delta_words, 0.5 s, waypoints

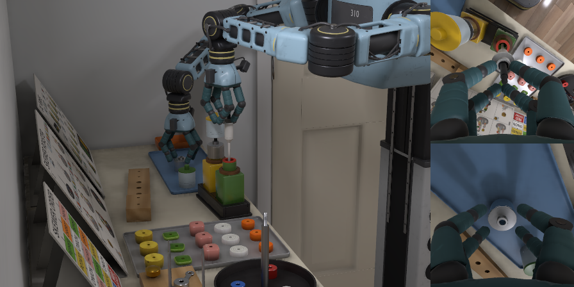R -111 654 1967, 1 100 0, 93 -1 -36, 39, tips 18 -28 131, 19 27 131, -19 28 131, -19 -27 131. L 10 452 1645, 0 100 0, 72 0 -69, 16, tips 18 17 131, 19 -15 130, -19 -8 128, -19 6 128. Base. Camera 1521, -1 30 95, 100 2 0

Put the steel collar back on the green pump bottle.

R down 21 away 1 tipaway 0 open 1t500500500i500501500m500501500r500499500 L right 1 down 69 tipaway 0 close 15t500495498i500508498m500502499r500499500
